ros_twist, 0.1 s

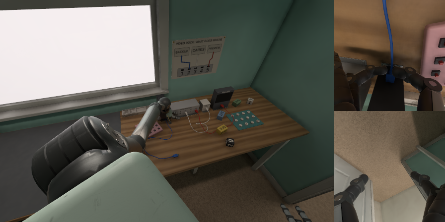R 465 -226 899, 35 -8 -93, 74 64 22, 85, tips 0 -52 145, 23 102 129, 0 50 147, -23 102 129. L 543 597 789, 20 19 -96, -91 41 -10, 7, tips 0 14 128, 23 -99 133, 0 -11 131, -23 -98 133. Base. Head 50 44. Camera 103 61 1554, 46 55 -69, 77 -64 0

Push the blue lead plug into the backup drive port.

right_twist: {linear: {x: 0.000, y: 0.000, z: 0.000}, angular: {x: 0.00, y: 0.00, z: 0.00}}
right_gripper: {position: 0.085}
right_thumb: {thumb_x: 0.000, thumb_y: 0.000, thumb_z: 0.000}
right_index: {index_x: 0.000, index_y: 0.000, index_z: 0.000}
right_middle: {middle_x: 0.000, middle_y: 0.000, middle_z: 0.000}
right_ring: {ring_x: 0.000, ring_y: 0.000, ring_z: 0.000}
left_twist: {linear: {x: -0.016, y: -0.022, z: -0.001}, angular: {x: 0.00, y: 0.00, z: 0.00}}
left_gripper: {position: 0.006}
left_thumb: {thumb_x: 0.000, thumb_y: -0.010, thumb_z: 0.011}
left_index: {index_x: 0.000, index_y: 0.000, index_z: 0.000}
left_middle: {middle_x: 0.000, middle_y: 0.000, middle_z: 0.000}
left_ring: {ring_x: 0.000, ring_y: 0.000, ring_z: 0.000}
cmd_vel: {linear: {x: 0.000, y: 0.000}, angular: {z: 0.00}}
head: {pan: 0.00, tilt: 0.00}
